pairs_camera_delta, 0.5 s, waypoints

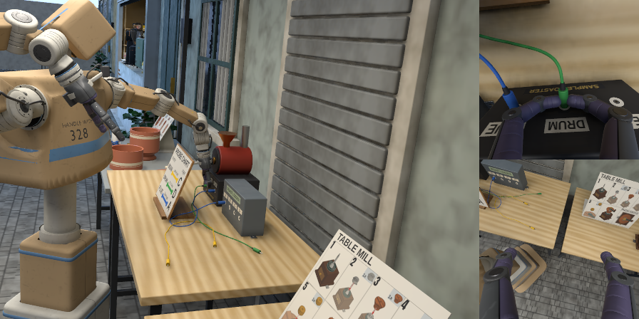R -314 -68 1192, 46 77 45, 51 18 -84, 126, tips 0 -74 146, 0 74 147. L -141 126 2218, 12 95 28, -27 -24 93, 6, tips 0 18 130, 0 -5 131. Base. Camera 710, 9 -97 -23

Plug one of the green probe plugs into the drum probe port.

R: position x=+1 y=+0 z=+0 rotation rx=+0.1 ry=+0.0 rz=+0.0 | L: position x=+2 y=+0 z=+0 rotation rx=+0.1 ry=+0.0 rz=+0.0 grip=+48 thumb thumb_x=+0 thumb_y=+20 thumb_z=+4 index index_x=+0 index_y=-27 index_z=+0 | base forward=+0 left=+0 turn_left=+0.0
